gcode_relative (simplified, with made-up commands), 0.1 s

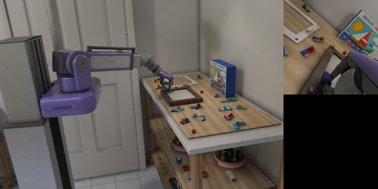R 532 401 54, 2 1 -100, 99 12 2, 0, tips 15 38 121, 16 62 122, 7 34 79, -8 30 71, -17 31 63. Base. Camera 355 -1212 582, 1 95 -33, 100 -3 -8

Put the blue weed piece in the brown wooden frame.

G91 G1 X-1.7 Y1.4 Z0.2 A0.0 B0.0 C0.0 S0.5
